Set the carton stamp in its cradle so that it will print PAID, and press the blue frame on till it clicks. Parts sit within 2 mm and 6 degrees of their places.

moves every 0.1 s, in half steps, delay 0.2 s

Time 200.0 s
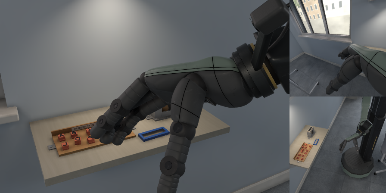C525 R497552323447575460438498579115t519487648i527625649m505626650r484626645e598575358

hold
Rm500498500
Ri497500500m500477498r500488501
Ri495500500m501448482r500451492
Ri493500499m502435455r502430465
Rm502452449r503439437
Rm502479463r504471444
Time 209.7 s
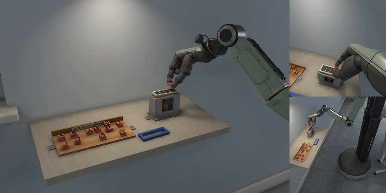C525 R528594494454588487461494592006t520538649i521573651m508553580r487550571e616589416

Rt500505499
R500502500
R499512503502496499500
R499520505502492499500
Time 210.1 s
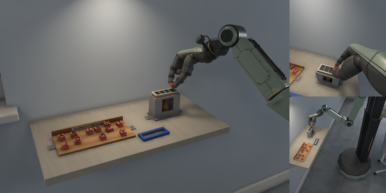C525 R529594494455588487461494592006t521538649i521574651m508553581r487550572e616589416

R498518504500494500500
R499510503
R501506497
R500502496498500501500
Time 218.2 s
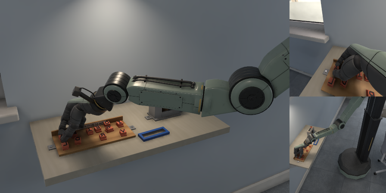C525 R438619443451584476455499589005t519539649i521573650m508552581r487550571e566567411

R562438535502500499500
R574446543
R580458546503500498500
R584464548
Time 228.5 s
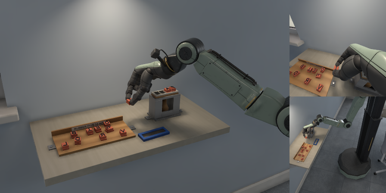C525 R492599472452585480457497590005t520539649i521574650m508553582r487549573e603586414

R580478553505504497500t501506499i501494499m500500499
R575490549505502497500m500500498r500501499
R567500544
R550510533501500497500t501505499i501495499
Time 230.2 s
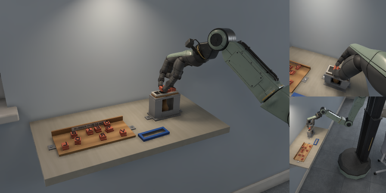C525 R519597490455588485458494591005t521539649i521574650m508553582r487549573e613588416

R500504496
R500504500491500505500
R503504505483500510500
R503506505486500508500
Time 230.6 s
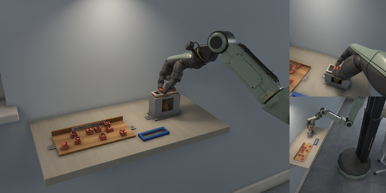C525 R519598490455588485458494590005t521539649i521574650m508553582r487549573e614589415

R501506502
R500504500
hold
hold
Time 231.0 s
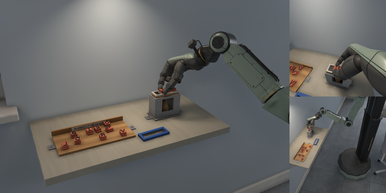C525 R519599490450584477458500591005t521539649i521574650m508553582r487549573e614588417

Rt500502500i500497500
Rt500499500i500499500
Ri500501500
Rt500499500
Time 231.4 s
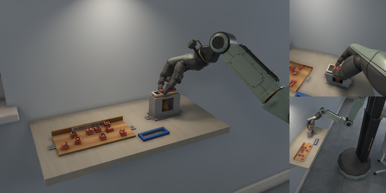C525 R519599490450584477458500591005t521539649i521574650m508553582r487549573e614588417

Rt500499500i500502500
hold
Rt500496500i499505500
Rt500495500
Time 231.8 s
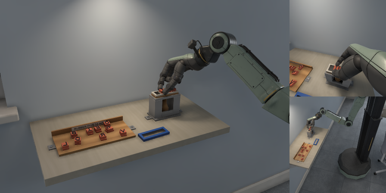C525 R519599490450584477458500591007t521538649i521575650m508553582r487549573e614588417

Ri499503500
Ri500500499
Rt499500500i500499500m500500503r500499503
Rr500499505
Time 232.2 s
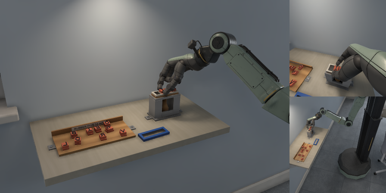C525 R519600490450584477458500591014t521533649i520580650m508553582r487549573e614588417

R500498500r500499506
Rm500500503
R495492496
R483480487m500500503
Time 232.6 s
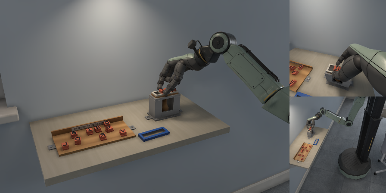C525 R519599490450584477458500591014t520533649i520579650m508553585r487548578e614588417

R465478472m500500503r500500501
R444484456500502500500
R427494443500506500500
R418502435500508500500
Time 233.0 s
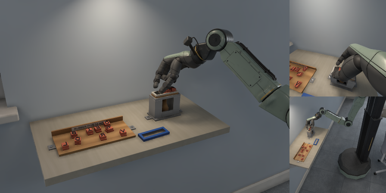C525 R514596486450584477458500591014t520533649i520579650m508552589r487548579e612588417

R417506433500510500500
R417510433500512500500
R417512433501512502500
R418516432501514502500
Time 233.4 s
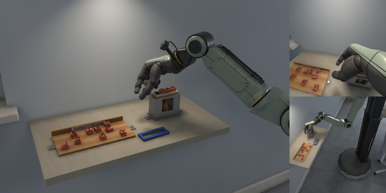C525 R496596472449584481465500594014t520533649i520579650m508552589r487548580e606587414

R418518435500514500500
R418522435500512500500
R418524435500512500500
R420528435500512500500
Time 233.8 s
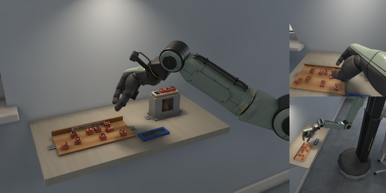C525 R477600457447584487475500597014t520533649i520579650m508552589r487548580e596585410

R424534438500510500500
R429540442500508500500
R442540453501506502500
R459540466
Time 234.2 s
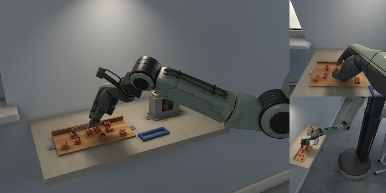C525 R460607443447584491483500599014t520533649i520579650m508552589r487548580e584580405

R477530481
R493512495
hold
hold
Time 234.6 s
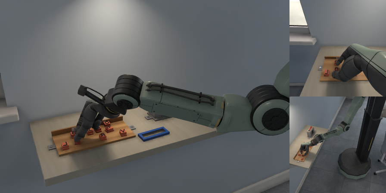C525 R451615436446584493485499599014t520533649i520579650m508552589r487548580e576576402

hold
R499508505t500501500i500499500
R495518512
R497520511
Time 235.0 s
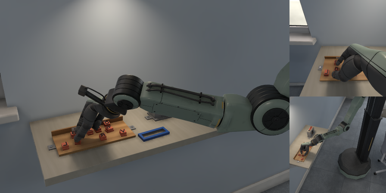C525 R451615437446584492485499599014t520533649i520579650m508552589r487548580e576576402

R499518505
R499516503
R501514502
R500510500
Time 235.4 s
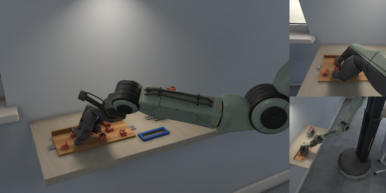C525 R451619438446584492485499599012t520534649i520578650m508552589r487548580e576575403

hold
Rt499500499
Rt499503500i500498500
Rt499506500i501494500
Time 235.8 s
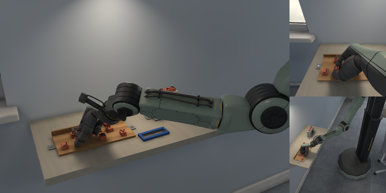C525 R451620439446584492485499599012t520534649i520578650m508552589r487548580e575575403

Rt499505500
Rt499506500i501494500
Rt499503499i500498499
Rt499507498i500495498m500500498r500500498
R501502502499500498500m500499496r500500496
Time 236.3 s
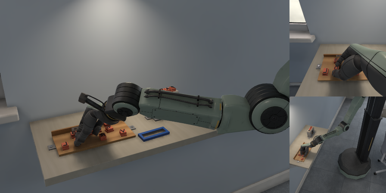C525 R451620438446584492485499599007t521537649i521574651m508552589r487548580e575575403

Rt499507498i501494499
Rm500500496r500500496
Ri501495499m500500496r500500497
Rt499505499r500501497
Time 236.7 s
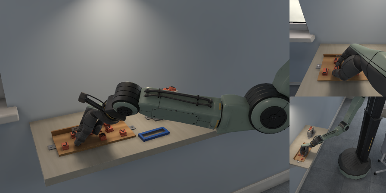C525 R451621438446584492485500599005t521538649i521573650m508552586r487548577e575575403

R500498500m500501498
R501482502i500496499
R505462504t500505499
R517444513500498500500
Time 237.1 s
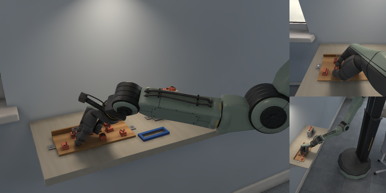C525 R451620439446584492485500599005t520538649i521573650m508552582r487549573e575575403

R533434525502496499500
R547436537502494499500
R560442546502492499500
R568454553502492496500
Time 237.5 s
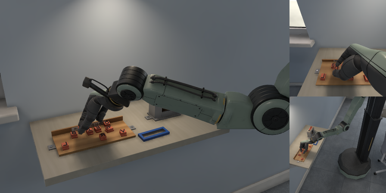C525 R455609442447584492483499599006t519538649i521573650m508553582r487549573e578577404

R572462555502490496500
R573470557503490498500t502506499i501495499
R574476559503490498500i501494498m500500499r500501499
R577482559502490496500
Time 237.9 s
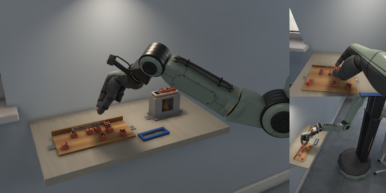C525 R469598453449585490477498597006t519538649i521573650m508553582r487549573e588581408

R578484561504488495500
R577488559504490495500t500506498m500500499
R577492559502490496500
R577494559503490498500
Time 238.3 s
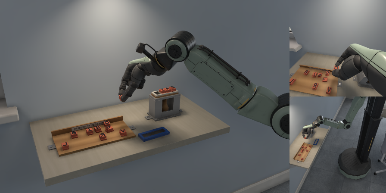C525 R486594466451587488469496595006t521538649i521573650m508553581r487550572e598585412

R577498559503492498500
R572502555501494497500
R563506549501496497500
R546510535
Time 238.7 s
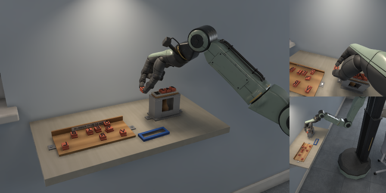C525 R504592479454588487462494592006t520538649i521573650m508553580r487550572e606587415

R530510524
R517508513i501496499
Rt501505499i500496499
Rm500500501
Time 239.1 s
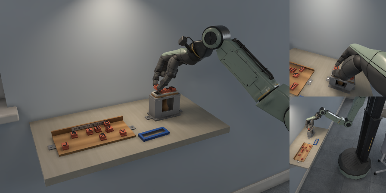C525 R515594487455588486460494591006t520538649i521573650m508553580r487550572e611588416

Rr500500501
R499500498
R495502496500502500500
R491508496
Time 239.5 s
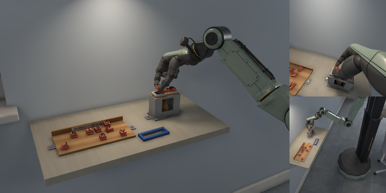C525 R515595488455588486460494591006t521538649i521573650m508553581r487550572e611588416

R495512499500502500500
R498514501
R500512500
R502510499
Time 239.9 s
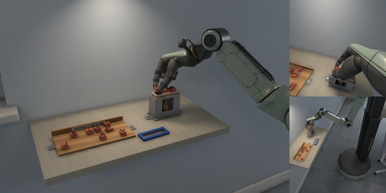C525 R514596487455588487461494592006t521538649i521573650m508553581r487550573e611588416

R501504497
R498502497498500501500
R500502500492500507500
R503504505484500512500
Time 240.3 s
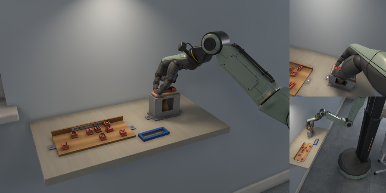C525 R514598487455588487461494592006t521539649i521574650m508553581r487550573e612588415

R504506507486500508500
R502506503
hold
hold
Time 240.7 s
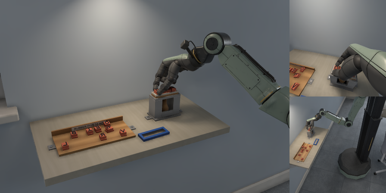C525 R514599488450584479461500592006t521539649i521574650m508553581r487550573e612588416

Rt500503499i500496499m500500501
Rt500501500i500499500m500500501
Rt500499500i500501500m500500499
Rm500500499
Rt500499500i500501500
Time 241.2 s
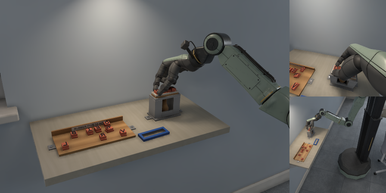C525 R515599488450584479461500592006t521538649i521574650m509553582r487550573e612588416

Rt500499500i500501500
Rt500497500i499504500
Rt500495500i499505500
Ri499506500
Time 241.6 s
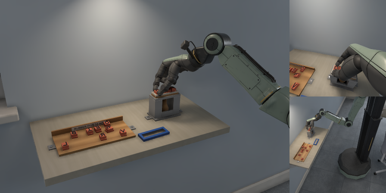C525 R515599488450584479461500592008t521537649i521575650m509553581r487550573e613588416

Rt500498500i499502500
Ri500499500m500500503r500499503
Rt499501500m500498505r500499505
Rr500499505
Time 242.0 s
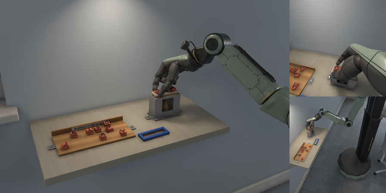C525 R515599488450584479461500592015t521533649i520581650m509553581r487550573e613588416

R500498500m499499504r500499504
R500494500
R498482497m500501502
R498470489502500499500t500499500i500501500m500501502
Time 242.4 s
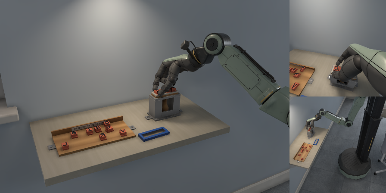C525 R515599488450584479461500592013t520533649i520579650m508551586r487549578e612588416

R494468466504498491500t500496500i500504500m500501502
R489474442509496483500t500492500i499507500
R487492426512494477500t500490500i499510500
R485510423512494472500t500492500
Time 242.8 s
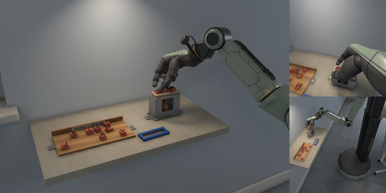C525 R514594484453586480461500592015t520532649i520580650m508552589r487548579e611588416

R486522429513494471500
R486530436513494471500
R486542441513494471500
R488550447513494471500
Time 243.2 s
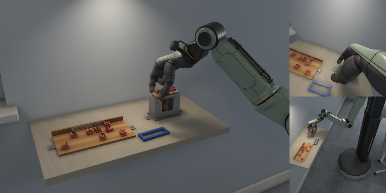C525 R512595469471595488457498590029t519523649i520590650m508552589r487548579e608588411

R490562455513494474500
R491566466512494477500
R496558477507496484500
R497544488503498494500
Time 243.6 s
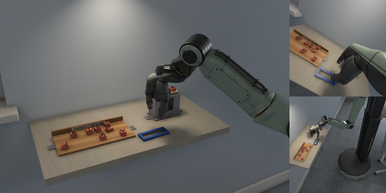C525 R510607457492600498453498588030t519522649i519590650m508552589r487548579e605588406

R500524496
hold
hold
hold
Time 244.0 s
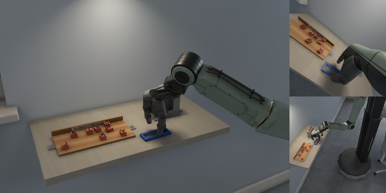C525 R510617454500600502452498587030t519522649i520590650m508552589r487548579e606589404

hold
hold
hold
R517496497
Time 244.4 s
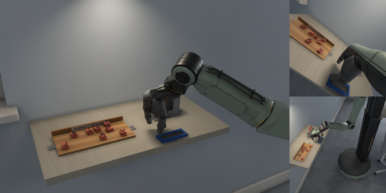C525 R510617454499600501451498587030t519522649i520590650m508552589r487548579e606589404

R535492496
R550494494500502500500
R558498492
R552506493499502498500
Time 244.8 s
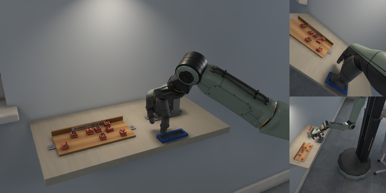C525 R514616454499600502451498587030t519522649i520590650m508552589r487548579e609589403

R538508494
R521506497
R507502500500500500500
hold
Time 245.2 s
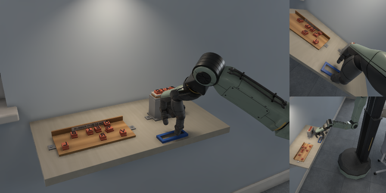C525 R525616452499600501453499588030t519522649i519590650m508552589r487548579e619591401

hold
R498510501
R497520502
R498524504
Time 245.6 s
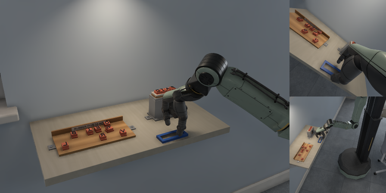C525 R525617452499600501453499588030t519522649i520590650m508552589r487548579e620591400

R498520504
R498516501
R500512500
R500508500
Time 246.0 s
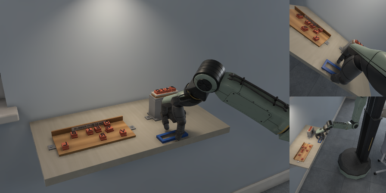C525 R525622453499600501453499588030t519522649i520590650m508552589r487548579e620591400

R502506499
hold
R500506500
Rt500504500i500497500
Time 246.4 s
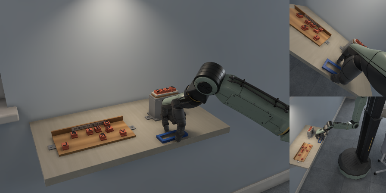C525 R525623453499600502453498588030t519522649i519590650m508552589r487548579e621591400

Rt500508500i500494500
Rt500503500
Ri501493499
Rt500502499i501492499
hold
R502506499
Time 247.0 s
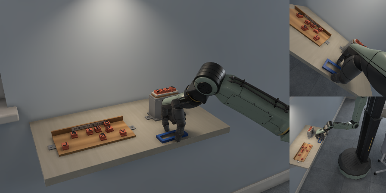C525 R525623453499600502453498588028t519523649i520587650m508552589r487548579e621591400

Rt500502499
Rt500502500i500495500
hold
Rt500501500
Ri501493500
hold
Ri501492500
Ri501491499
